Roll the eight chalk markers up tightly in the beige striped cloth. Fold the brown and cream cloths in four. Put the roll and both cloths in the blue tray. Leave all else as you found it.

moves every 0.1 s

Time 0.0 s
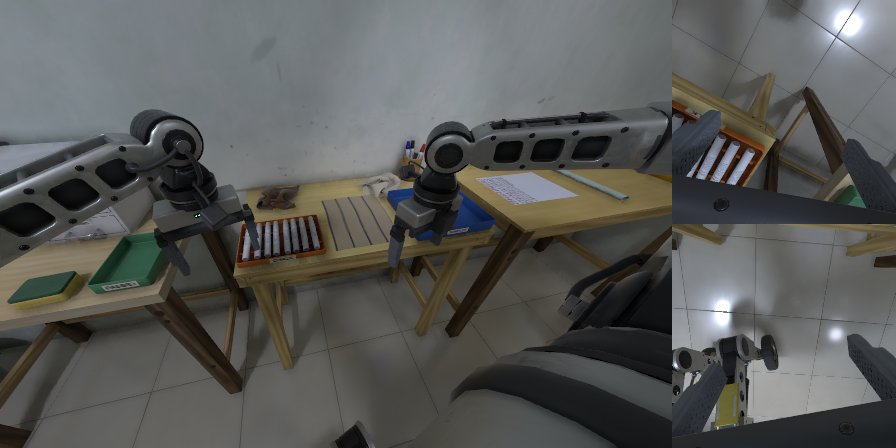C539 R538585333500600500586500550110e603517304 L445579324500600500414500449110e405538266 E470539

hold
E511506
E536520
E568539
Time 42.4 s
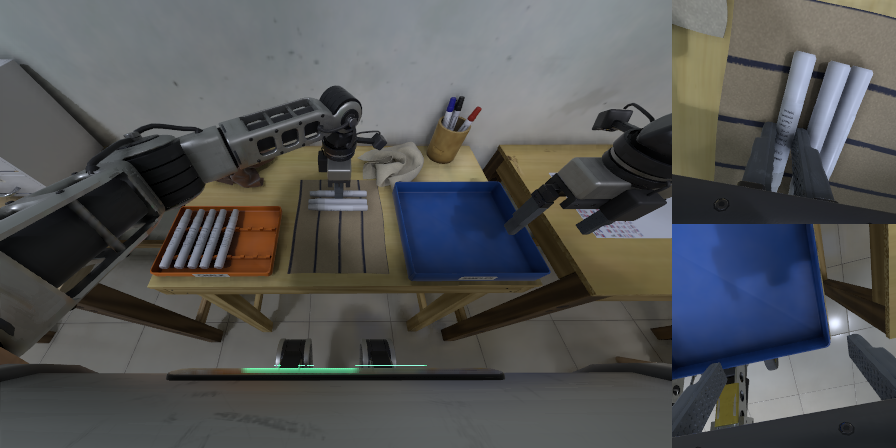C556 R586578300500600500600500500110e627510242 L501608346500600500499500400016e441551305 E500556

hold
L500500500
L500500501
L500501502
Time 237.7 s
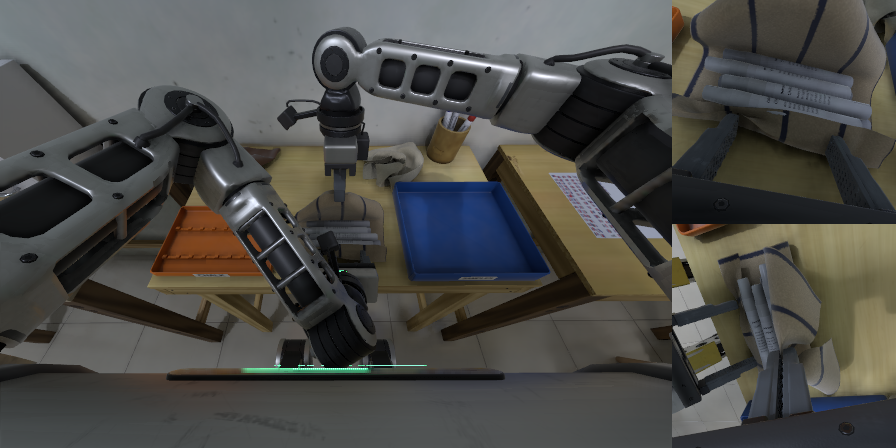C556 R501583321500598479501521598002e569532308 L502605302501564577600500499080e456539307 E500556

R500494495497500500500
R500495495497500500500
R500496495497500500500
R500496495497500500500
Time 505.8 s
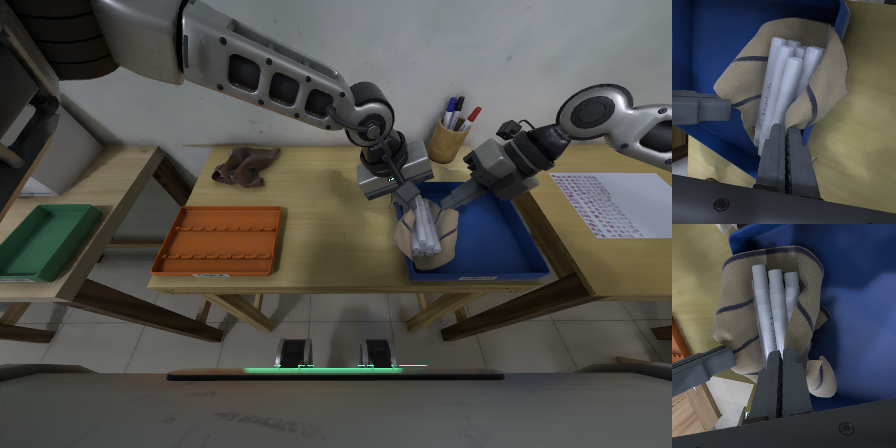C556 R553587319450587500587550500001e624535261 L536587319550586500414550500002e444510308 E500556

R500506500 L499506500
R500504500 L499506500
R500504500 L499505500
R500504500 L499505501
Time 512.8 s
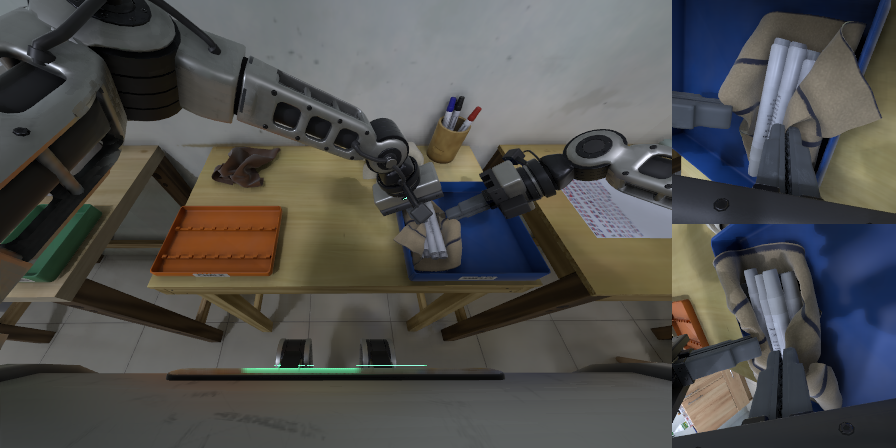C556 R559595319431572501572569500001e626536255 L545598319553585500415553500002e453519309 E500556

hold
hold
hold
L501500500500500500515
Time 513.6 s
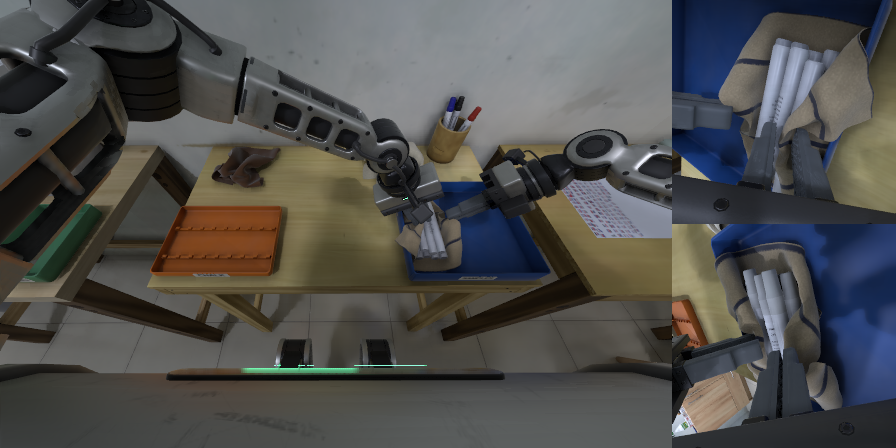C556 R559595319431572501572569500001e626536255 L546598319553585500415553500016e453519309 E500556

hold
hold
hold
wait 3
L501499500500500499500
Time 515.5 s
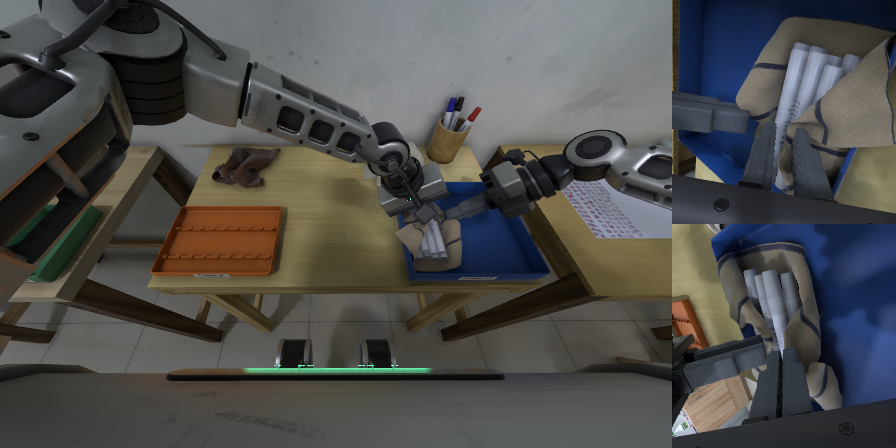C556 R559595319431572501572569500001e626536255 L550597319559581500419559500016e454520309 E500556

Le499502500
hold
hold
hold
L499496500
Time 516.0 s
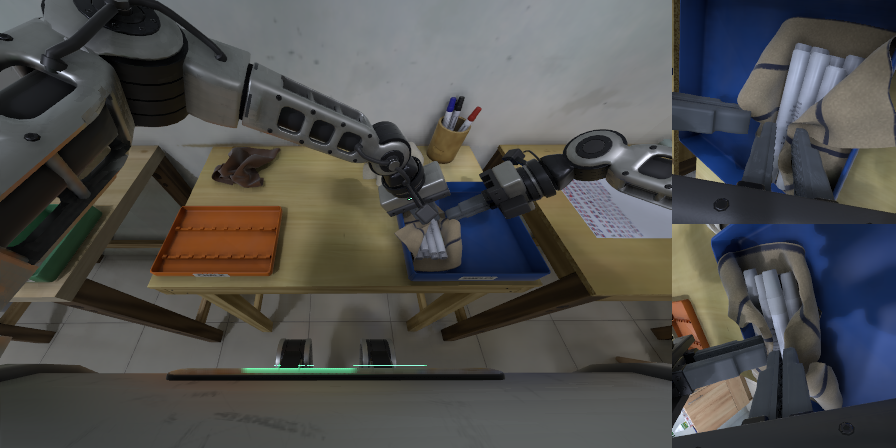C556 R559595319431572501572569500001e626536255 L550597319559581500419559500016e454521309 E500556

L498491500
L497489500
L495490500
L494491500
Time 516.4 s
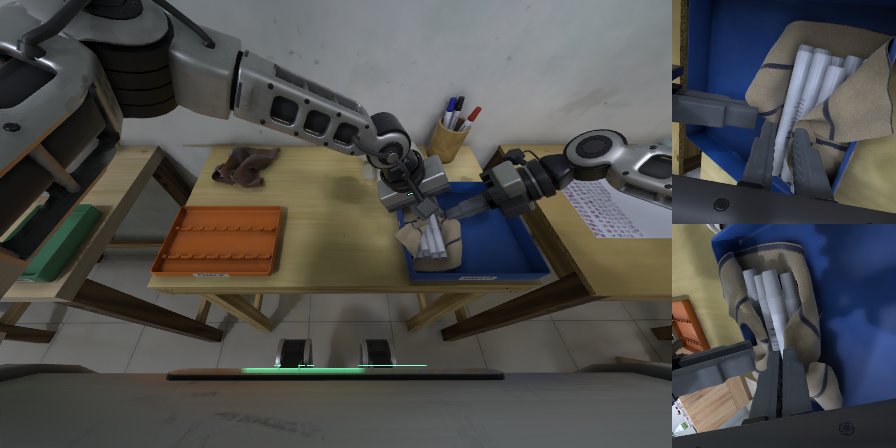C556 R559595319431572501572569500001e626536255 L548593319559581500419559500016e452518309 E500556

L493492500
L491493500500500499500
L488494500
L483494500500500498500
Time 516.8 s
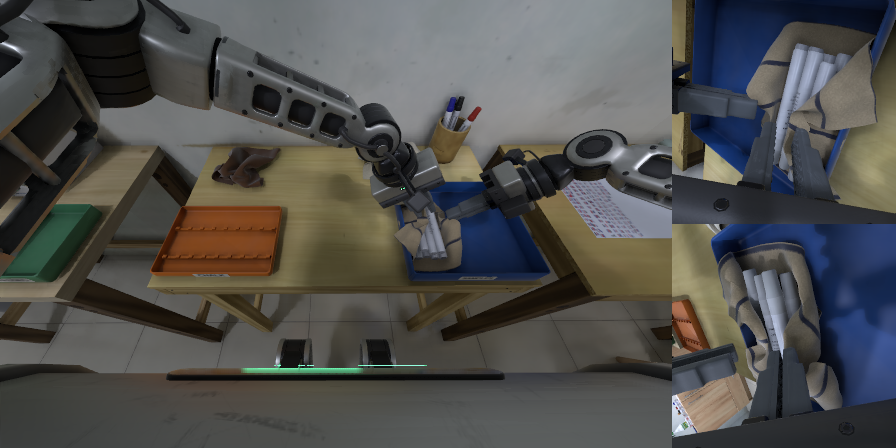C556 R559595319431572501572569500001e626536255 L544590319559580500420559500016e447516309 E500556

L481495500
L480496500500500498500
L481498500
L482500501500500502500
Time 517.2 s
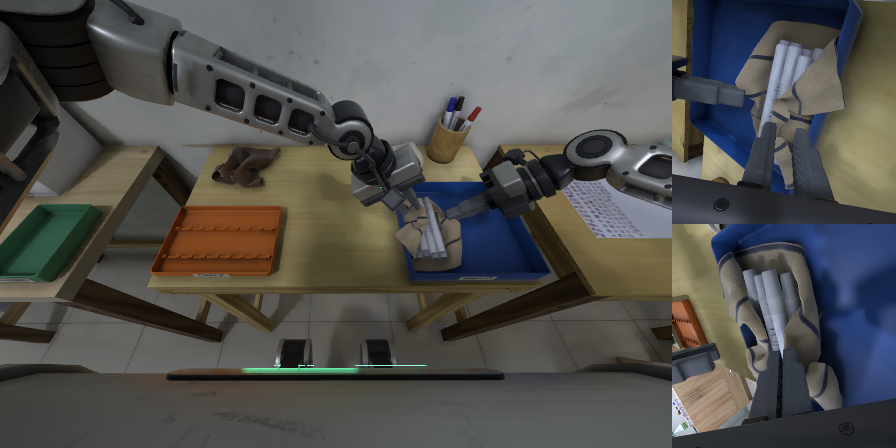C556 R559595319431572501572569500001e626536255 L537588319562579500421562500016e438515308 E500556

L483502502500500505500
L484504503500500506500
L485506504500500506500e498495499
L485508506500500507500e499495499
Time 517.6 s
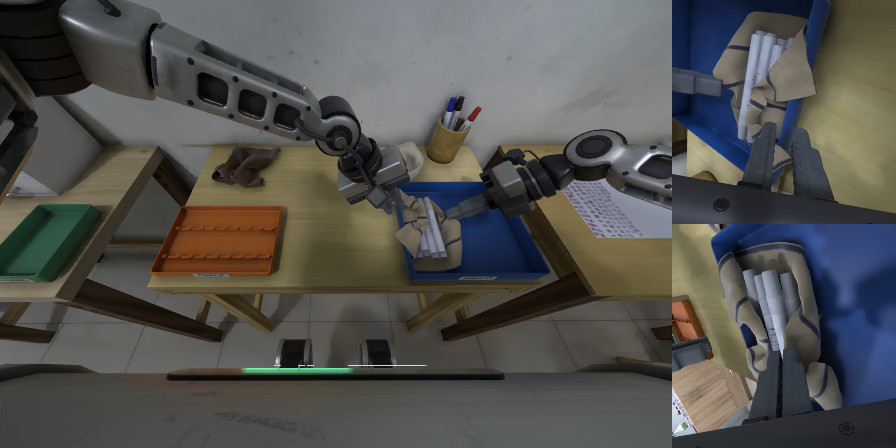C556 R559595319431572501572569500001e626536255 L529590321555583500417555500016e435513308 E500556

L486509506500500506500e500500500
L491506504500500504500e499501500
hold
hold
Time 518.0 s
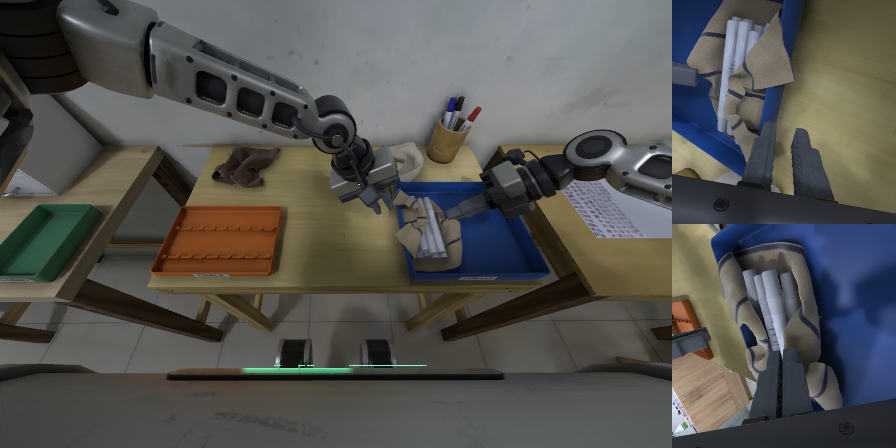C556 R559595319431572501572569500001e626536255 L525592322550587500413550500016e435512308 E500556

hold
L502502494500500494520
L503504487500500488500
L503505484500500485500
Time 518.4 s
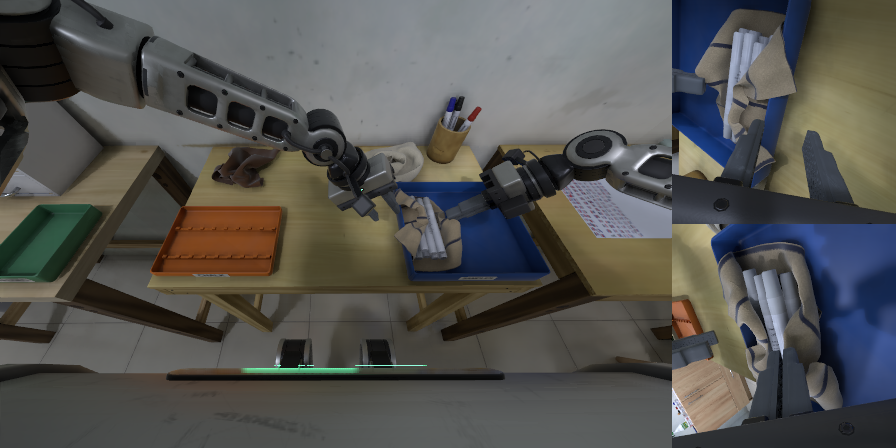C556 R559595319431572501572569500001e626536255 L526593319559580500420559500036e432514308 E500556

L503504485500500485500
L503505487500500485500
L504506489500500485500
L504506491499500485500e481532497
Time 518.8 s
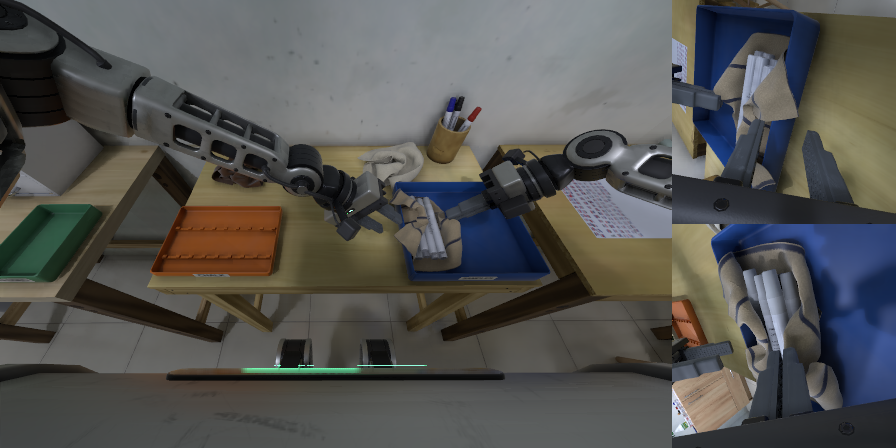C556 R559595319431572501572569500001e626536255 L528596314576565500435576500036e426520307 E500556

L504506493499501486500e480538495
L503507495500500492500e489527496
L503507496501500497500
L504508496
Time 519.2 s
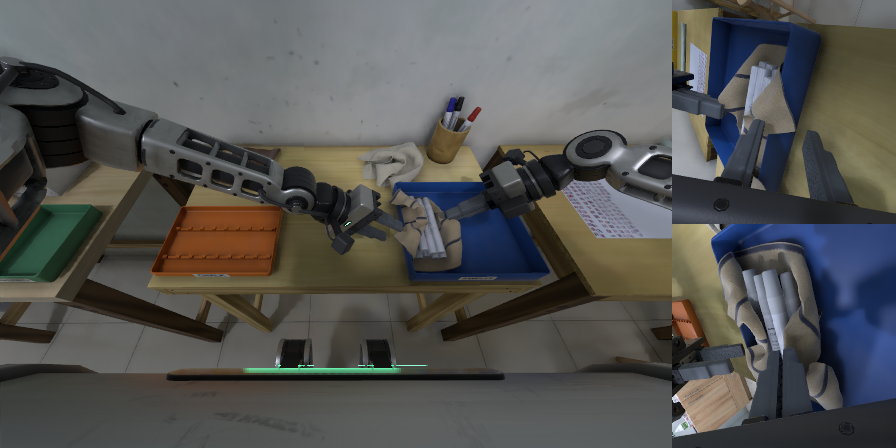C556 R559595319431572501572569500001e626536255 L529599311582557500443582500036e421532306 E500556

L504509498
L504507499
L504505499
L504503499
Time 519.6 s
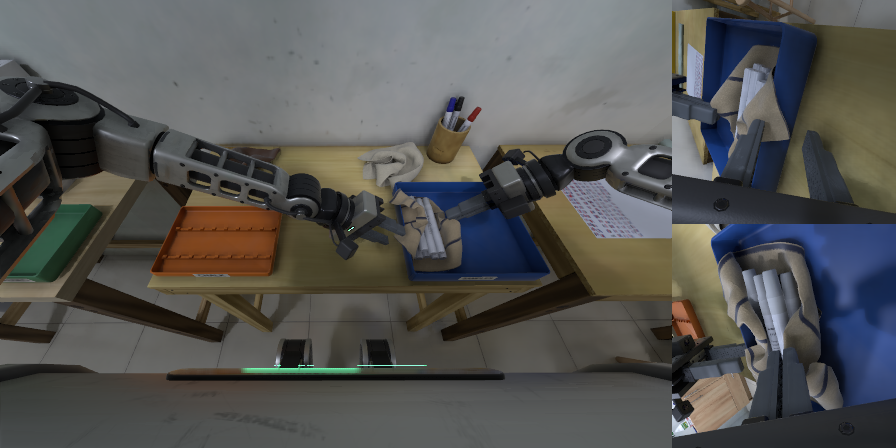C556 R559595319431572501572569500001e626536255 L530601311582557500443582500036e422536306 E500556

L505502500
L506501500
L506500500
L506500500
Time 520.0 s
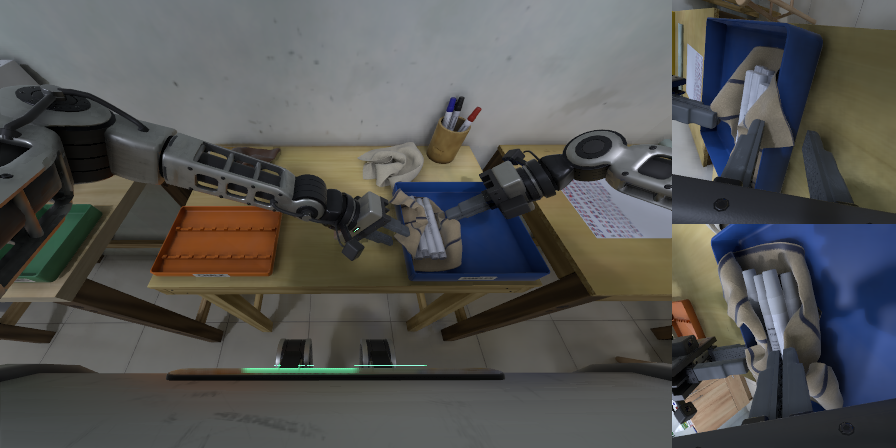C556 R559595319431572501572569500001e626536255 L533602311582557500443582500036e424538306 E500556

L506500500
L507500500
L507500500
hold
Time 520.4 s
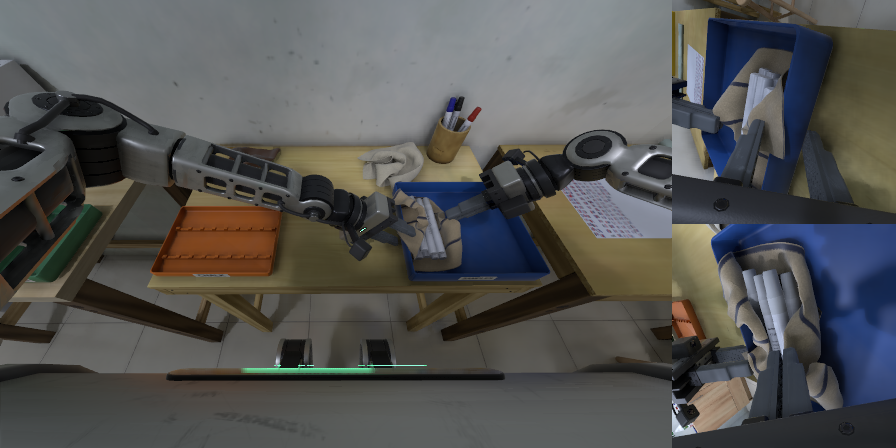C556 R559595319431572501572569500001e626536255 L536602311582557500443582500036e426539306 E500556

hold
hold
L500497501
L500493501
L500491501
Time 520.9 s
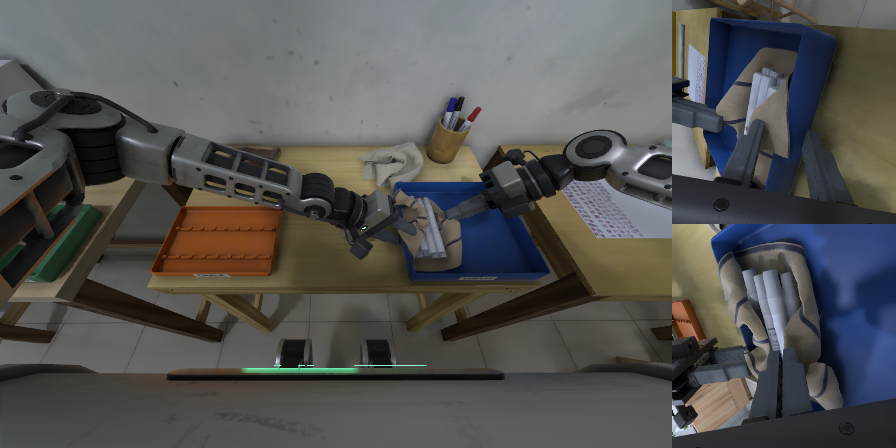C556 R559595319431572501572569500001e626536255 L536601311582557500443582500036e426539306 E500556

L501491501
L501491500
L501492500
hold
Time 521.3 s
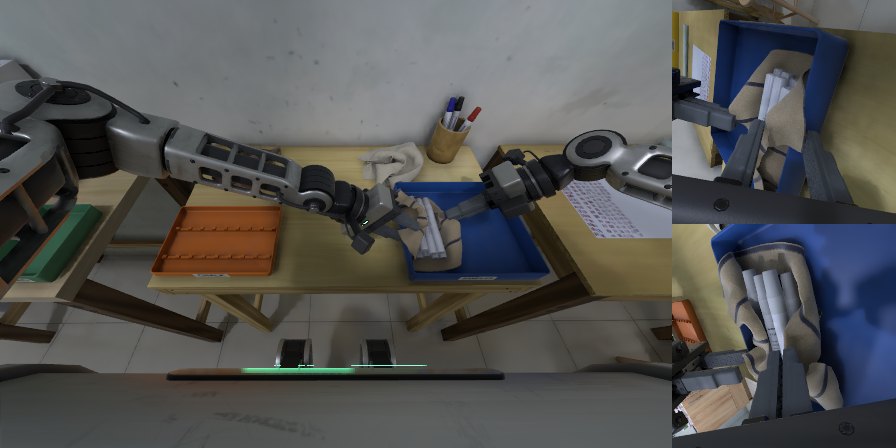C556 R559595319431572501572569500001e626536255 L536597311582557500443582500036e425536306 E500556

L500499500
hold
hold
L500500500500500500497
hold
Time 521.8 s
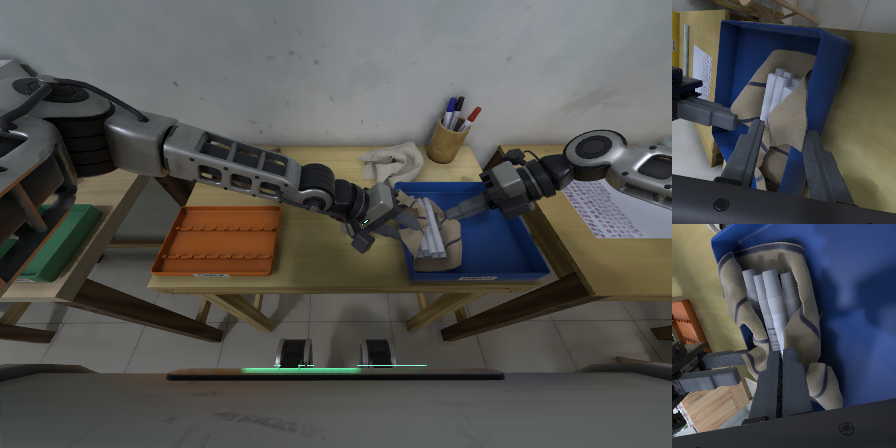C556 R559595319431572501572569500001e626536255 L536596311582557500443582500036e425536307 E500556

L500500500500500500497
hold
L500500500500500500497
hold
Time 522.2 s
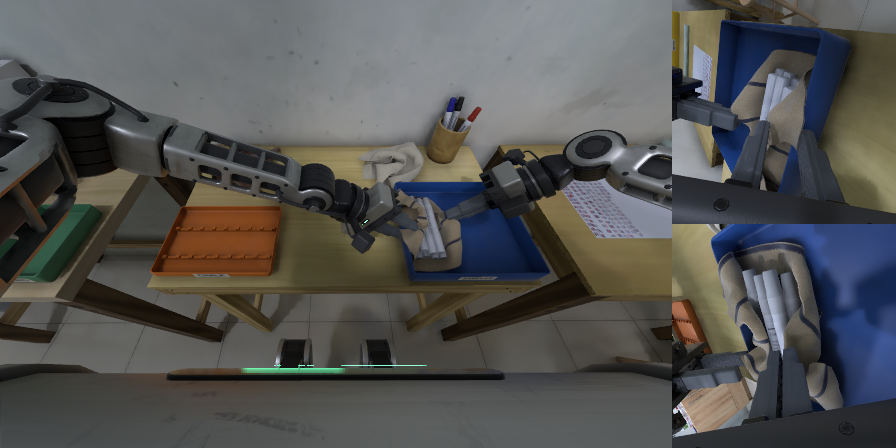C556 R559595319431572501572569500001e626536255 L536596311582557500443582500027e425536307 E500556

L500500500500500500497
hold
L500500500500500500497
hold
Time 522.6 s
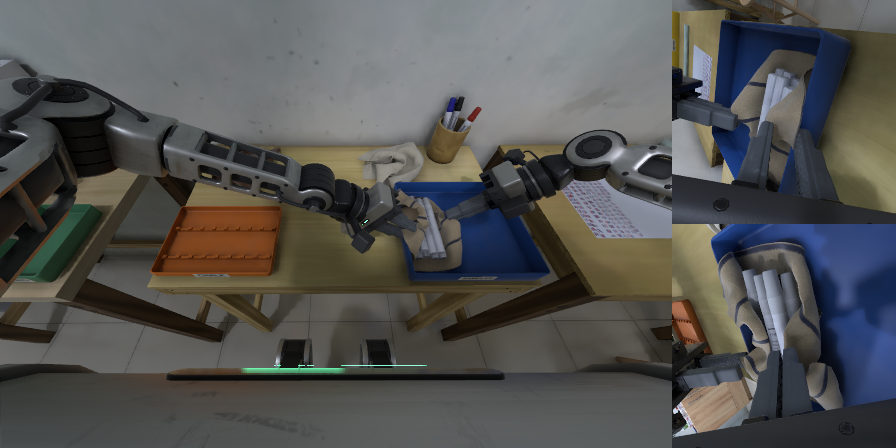C556 R559595319431572501572569500001e626536255 L536596311582557500443582500021e425536307 E500556

L500500500500500500497
hold
L500500500500500500497
hold
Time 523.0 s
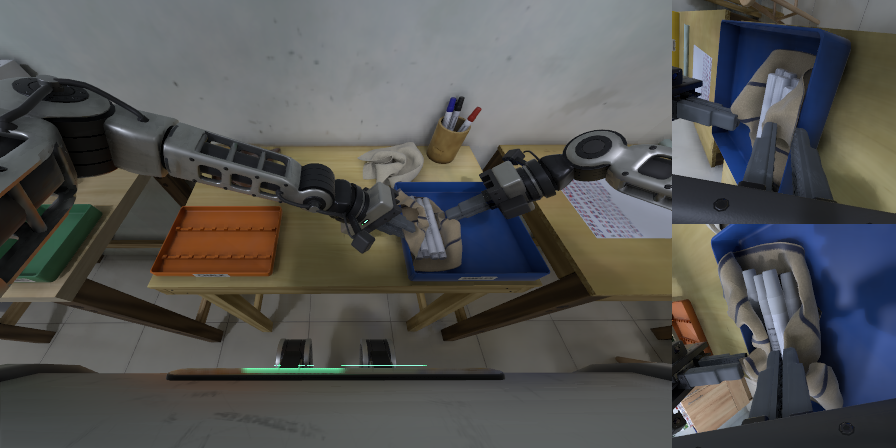C556 R559595319431572501572569500001e626536255 L536596311582557500443582500015e425536307 E500556

L500500500500500500497
hold
L500500500500500500497
hold
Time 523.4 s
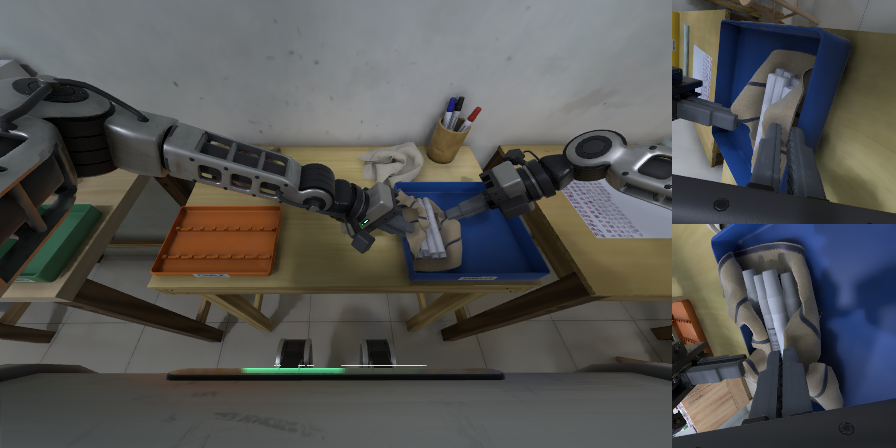C556 R559595319431572501572569500001e626536255 L536596311582557500443582500008e425536307 E500556

L500500500500500500497
hold
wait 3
L500499500
hold
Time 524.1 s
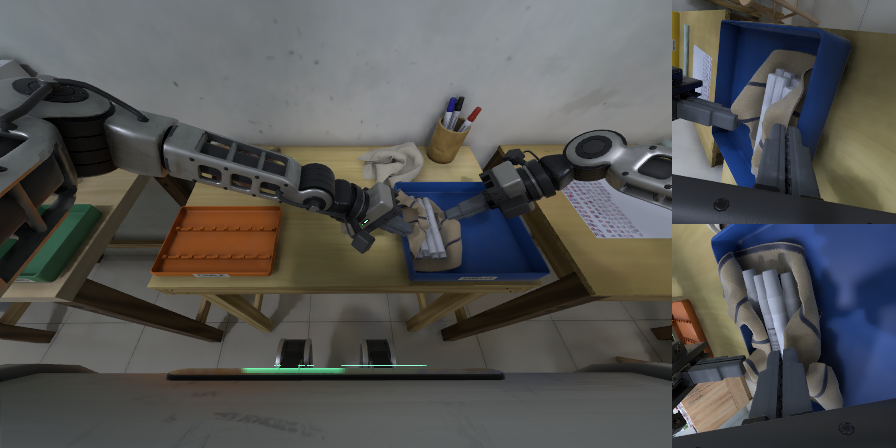C556 R559595319431572501572569500001e626536255 L536596311582557500443582500002e425536307 E500556

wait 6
L501500500
hold
hold
L500499500
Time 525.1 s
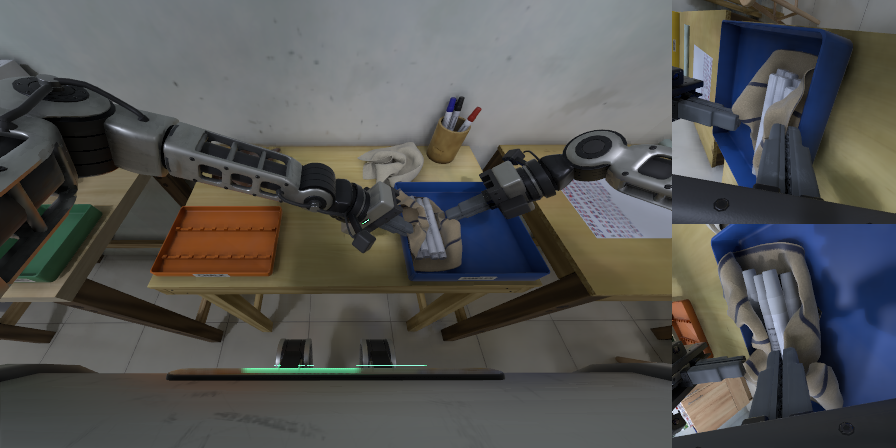C556 R559595319431572501572569500001e626536255 L536596311582557500443582500002e425536307 E500556

hold
hold
L501500500
hold
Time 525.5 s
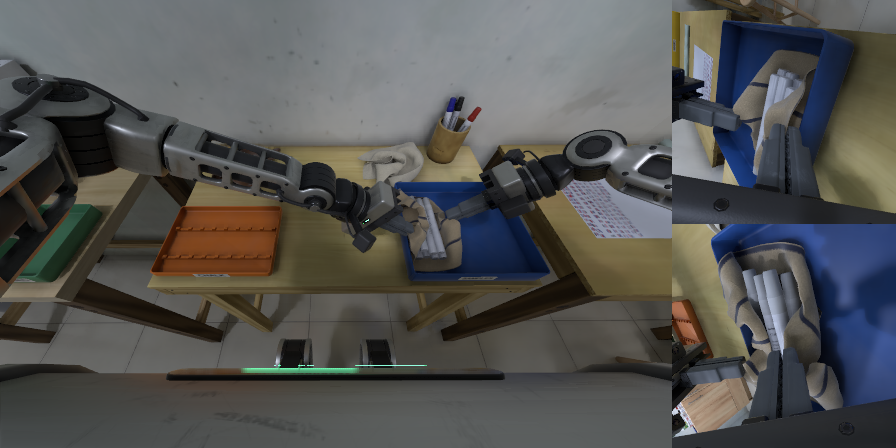C556 R559595319431572501572569500001e626536255 L537596311582557500443582500002e425536307 E500556

hold
hold
L501500500
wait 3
L501499500
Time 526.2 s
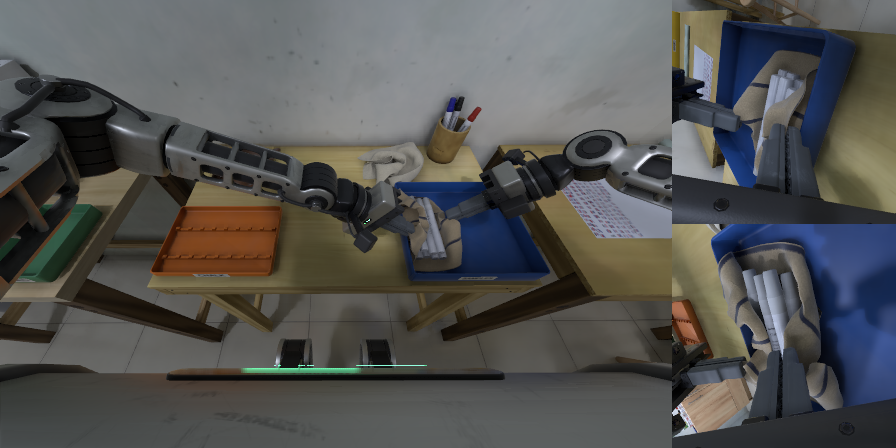C556 R559595319431572501572569500001e626536255 L537596311582557500443582500002e426536307 E500556

hold
hold
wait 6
L501498497500500504500
L502496495500500507500
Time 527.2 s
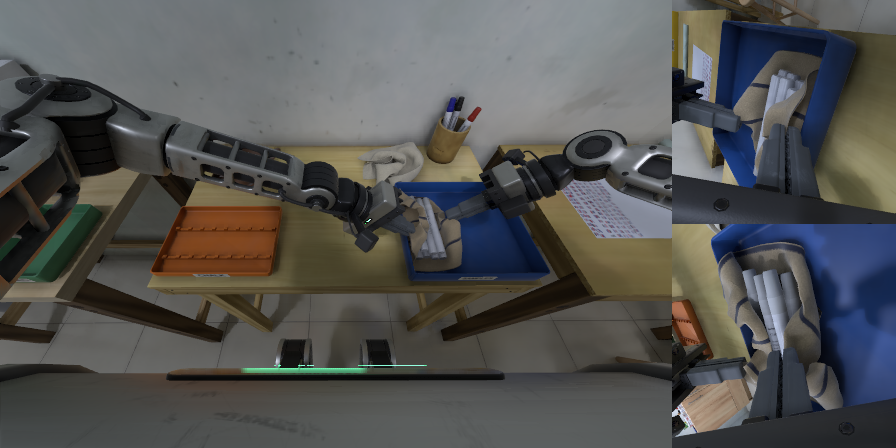C556 R559595319431572501572569500001e626536255 L537595311581559500441581500002e426536307 E500556

L503494494500500509500
L503495494500500509500
L504496494500500509500
L504497494500500509500
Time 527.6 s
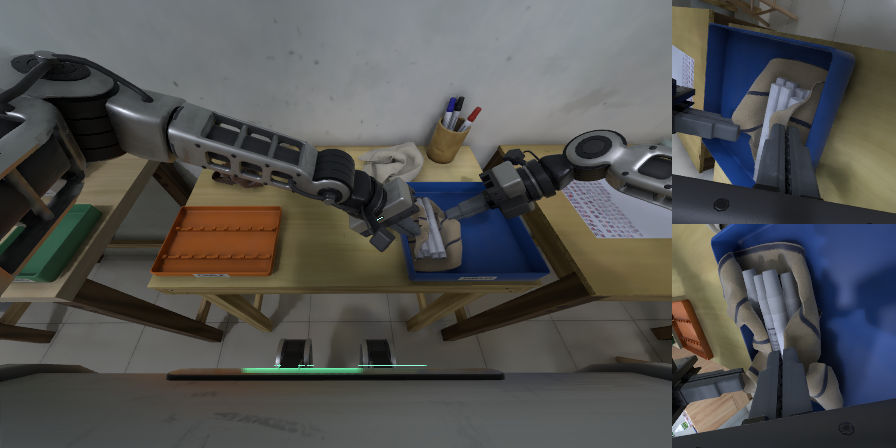C556 R559595319431572501572569500001e626536255 L539593308572569500431572500002e431531308 E500556

L504498494500500509500
L503499494500500509500
L503499494500500510500
L504500494500500511500
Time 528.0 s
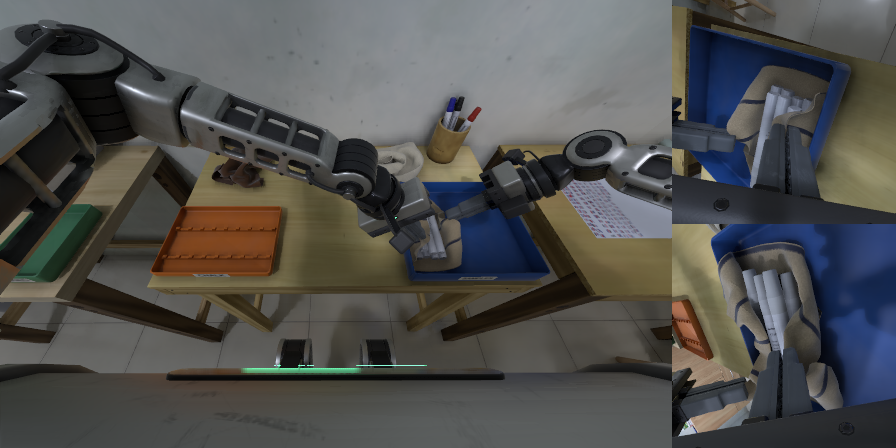C556 R559595319431572501572569500001e626536255 L540593306562578500422562500002e438526309 E500556

L505500494500500511500
L505501494500500512500
L505501494500500512500
L505501494500500512500
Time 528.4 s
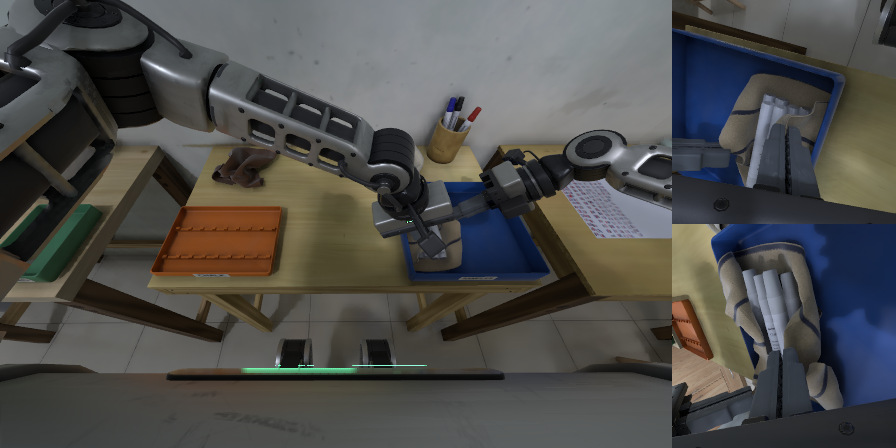C556 R559595319431572501572569500001e626536255 L542593303548588500412548500002e448521309 E500556

L506502495500500511500
L506503495500500511500
L506503495500500512500
L506503495500500511500
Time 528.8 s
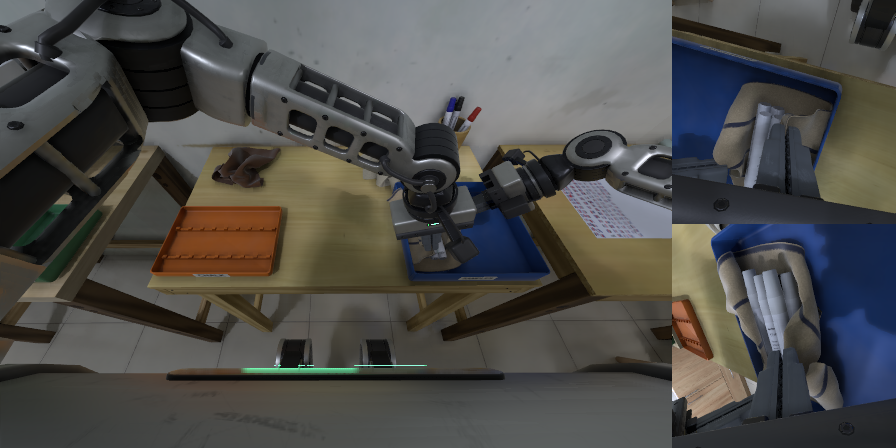C556 R559595319431572501572569500001e626536255 L545594301532595500405532500002e459519308 E500556

L504502497500500507500
L501501499
hold
hold
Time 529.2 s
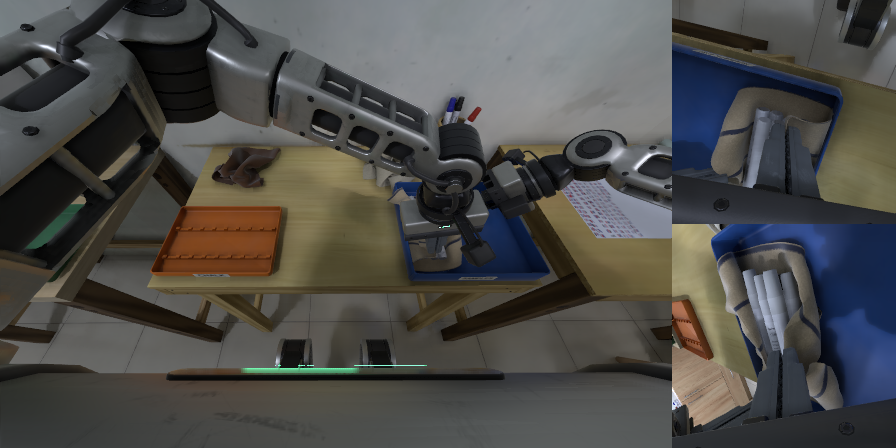C556 R559595319431572501572569500001e626536255 L546595300526597500403526500002e463519306 E500556

L502501499
L504502499
L504502498
L504502498
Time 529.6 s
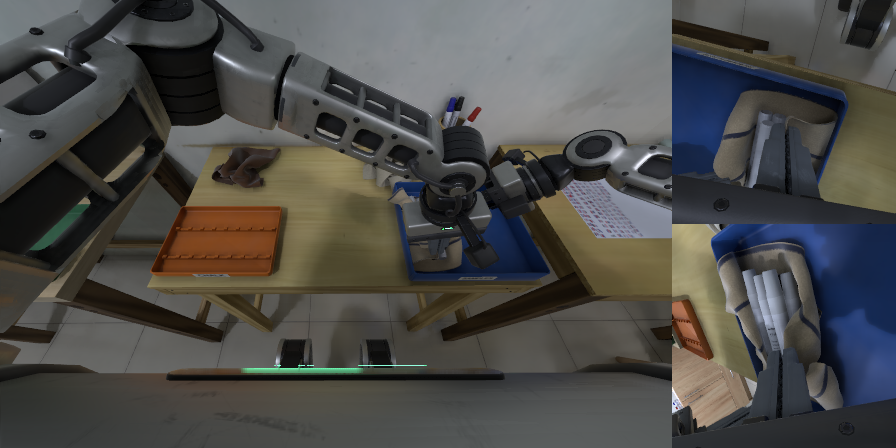C556 R559595319431572501572569500001e626536255 L547595300526597500403526500002e465519306 E500556

L504502498
L504502498
L503502498
L503502498
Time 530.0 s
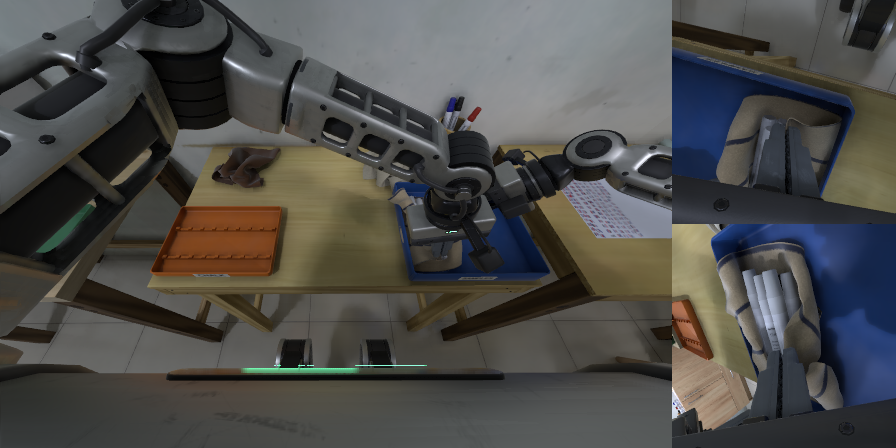C556 R559595319431572501572569500001e626536255 L549596299526597500403526500002e466520306 E500556

L503502499
L503503499
L502503499
L502503498
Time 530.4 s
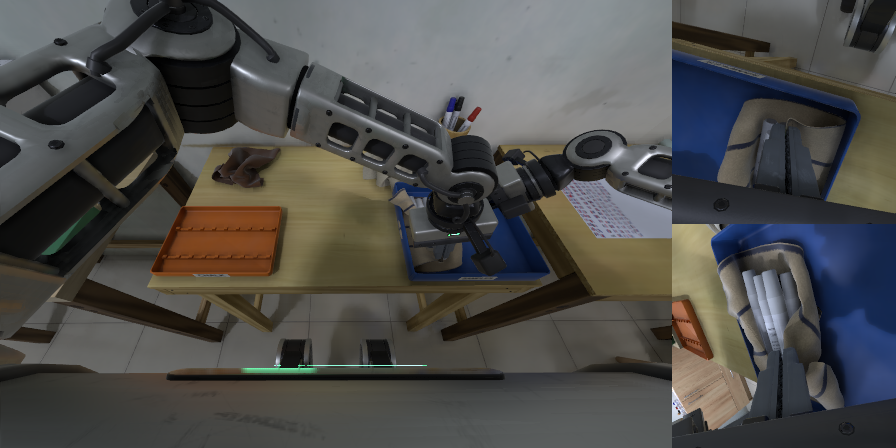C556 R559595319431572501572569500001e626536255 L550597298526597500403526500002e468521305 E500556

L502503498
L502502499
L501501500
hold
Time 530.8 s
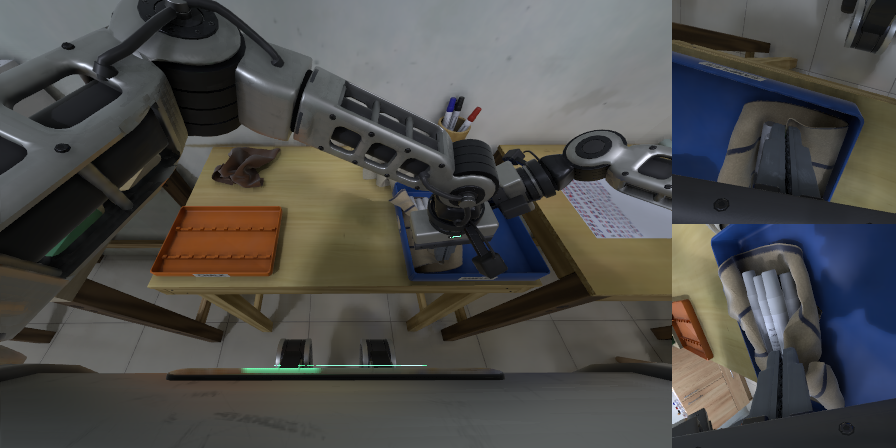C556 R559595319431572501572569500001e626536255 L550598298526597500403526500002e468521305 E500556

hold
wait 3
L502500500500500500516
L503500500
L503499499
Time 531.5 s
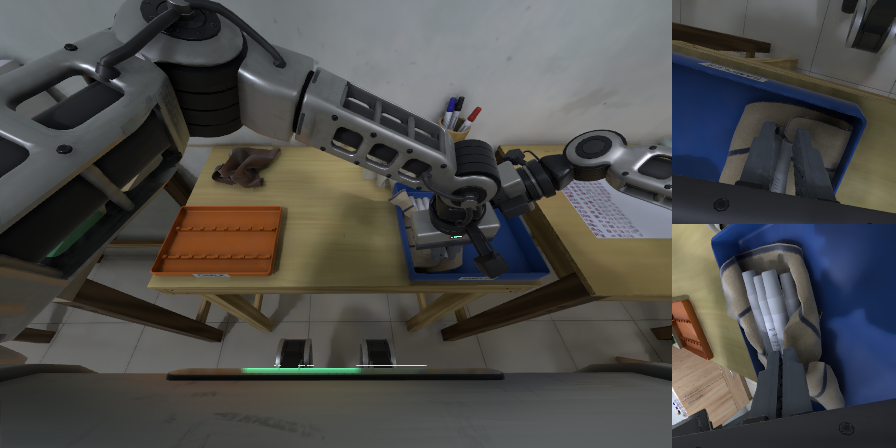C556 R559595319431572501572569500001e626536255 L551598298526597500403526500018e469521305 E500556

L502499500
L501498500
L501498500
L500496500500500499500
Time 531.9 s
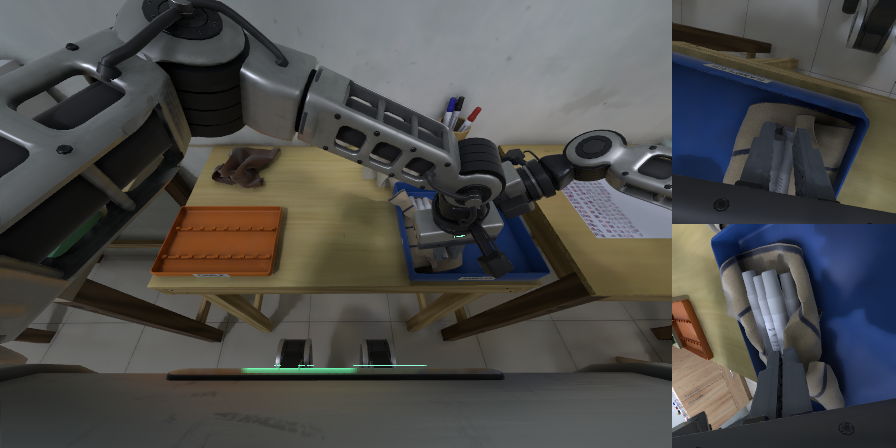C556 R559595319431572501572569500001e626536255 L552597298526597500403526500018e469521305 E500556

L499493500500500498500
L499490500500500498500
L499489500500500498500
L499492500
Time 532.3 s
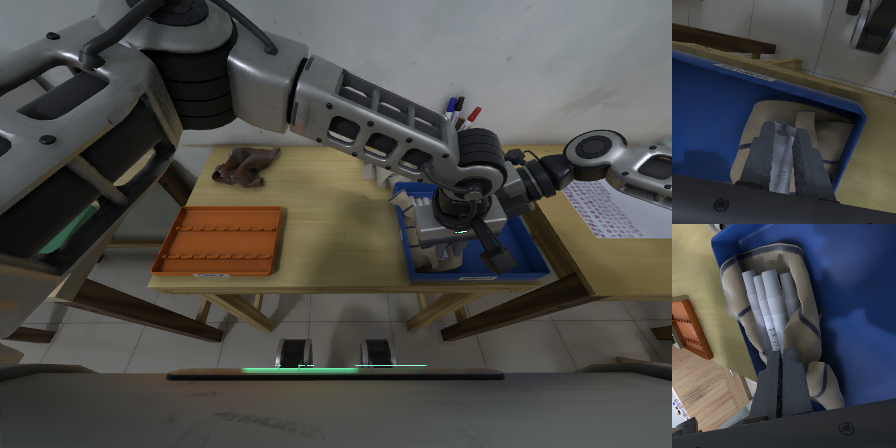C556 R559595319431572501572569500001e626536255 L551594298529596500404529500018e467519305 E500556

hold
hold
hold
L490497504500500493518e480494505
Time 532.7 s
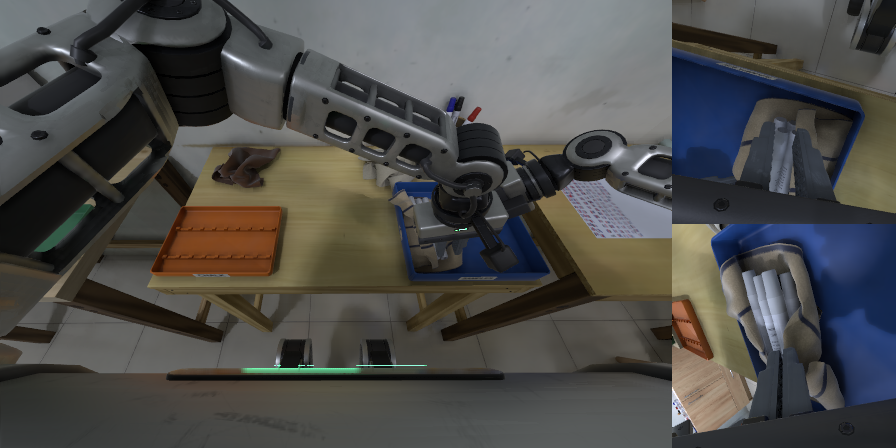C556 R559595319431572501572569500001e626536255 L551593298529596500404529500018e467519305 E500556

L480493507500500486500e457495510
L476491510500500483500
L478492510500500483500
L480495512500500484500
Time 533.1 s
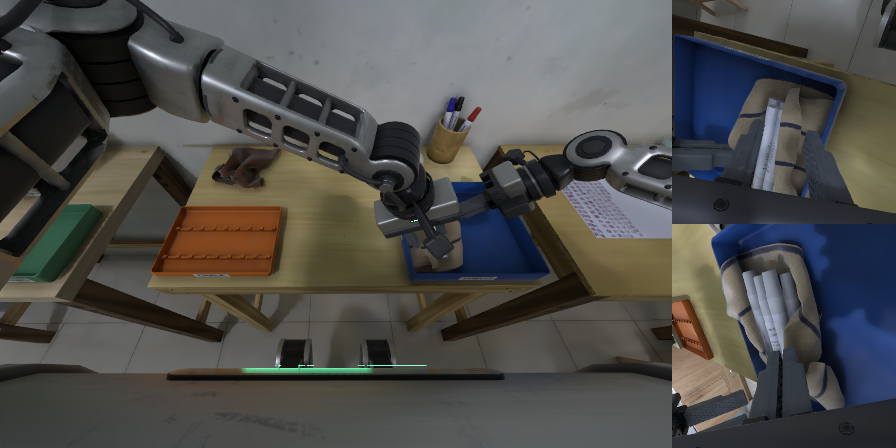C556 R559595319431572501572569500001e626536255 L541589302552585500415552500036e447518309 E500556

L481497513500500485500
L483499514500500487500
L484499515500500490500
L485500517499500492500
